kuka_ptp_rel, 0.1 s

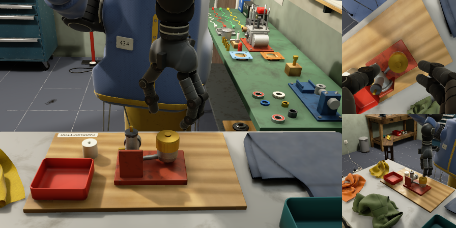R joints 127 3 -98 103 -75 34 124, 585 207 166, 0 0 -100, 38 93 0, 73, tips 0 -49 177, 15 47 178, -15 47 178. Torso joints 463. Camera 1281 349 563, -85 -17 -49, -22 98 3

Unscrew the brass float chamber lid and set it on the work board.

PTP_REL {A1 -0.15, A2 -0.09, A3 -1.11, A4 0.46, A5 1.25, A6 -0.45, A7 3.80}
GRIP(68.9)
SET_torso({t1 -2.3})
